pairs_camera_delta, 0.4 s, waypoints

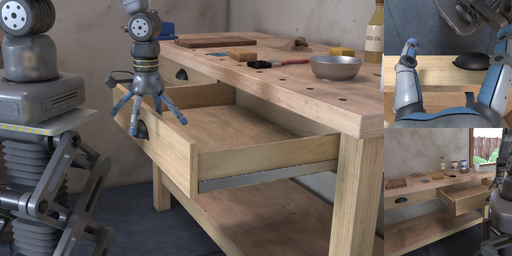R -107 -14 1155, 0 95 30, 38 -28 88, 123, tips 0 -73 123, 96 0 109, 0 64 126, -96 0 108. Camera 1132, 0 -96 -30

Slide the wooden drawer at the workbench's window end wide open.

position x=+5 y=-73 z=-20 rotation rx=+0.0 ry=-0.2 rz=-0.1 grip=+3 thumb thumb_x=+0 thumb_y=+1 thumb_z=+0 index index_x=+0 index_y=+0 index_z=+0 middle middle_x=+0 middle_y=+9 middle_z=-3 ring ring_x=+0 ring_y=+0 ring_z=+0
